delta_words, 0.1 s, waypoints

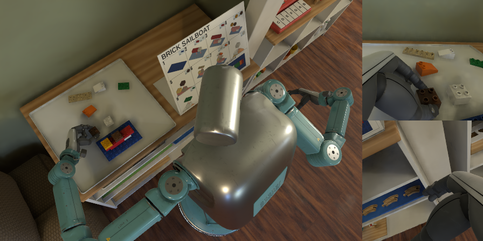R 555 1085 504, -75 55 -36, -15 40 91, 96, tips 15 -12 123, 21 106 124, 4 106 125. L -289 1013 331, 58 65 50, 66 0 -76, 14, tips 15 -26 124, 15 -67 125, 6 -44 64. Base. Camera 1823, 5 93 36, 100 -6 0

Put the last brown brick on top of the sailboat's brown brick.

R up 1 tipaway 0t500500500 L right 10 up 41 tipaway 0 close 13t501482495i503518495m500499499 B500500499
